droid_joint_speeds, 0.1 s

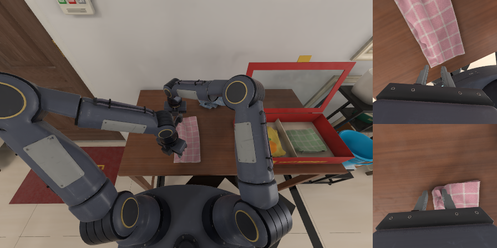R joints -20 63 18 70 -39 64 50, 535 57 23, 4 0 -100, 1 -100 0, 36. L joints 8 30 49 128 -45 50 44, 301 46 71, 0 -12 -99, -49 -87 11, 32. Torso joints 427. Base. Head 0 54. Camera 46 1 651, 58 0 -81, 0 -100 0

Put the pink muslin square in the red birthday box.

[-0.11, 0.11, 0.00, -0.15, 0.02, 0.06, 0.04, 0.67, 0.08, 0.00, 0.07, -0.02, 0.03, 0.06, -0.23, 0.71, 0.000, 0.000, 0.000, 0.00, 0.00, 0.00]
